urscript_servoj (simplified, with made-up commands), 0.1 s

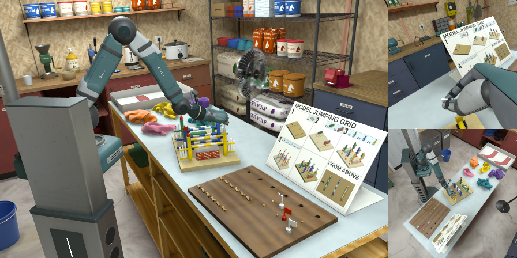R joints 55 27 127 -34 68, 421 -450 187, 78 -15 -60, -22 -97 -5, 0, tips 15 40 124, 16 53 126, 7 45 62. Torso joints 703. Base. Camera -860 -724 684, 88 29 -37, 28 -96 -7
servoj([0.9589, 0.4760, 2.2245, -0.5932, 1.1872])
rq_move(255)
set_thumb([0.015, 0.040, 0.124])
set_index([0.016, 0.053, 0.126])
set_middle([0.007, 0.045, 0.062])
set_torso([0.703])
set_base([0.000, 0.000, 0.0000])

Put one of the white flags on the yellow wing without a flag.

set_thumb([0.015, 0.038, 0.124])
set_index([0.016, 0.055, 0.126])
set_base([0.000, 0.000, 0.0002])
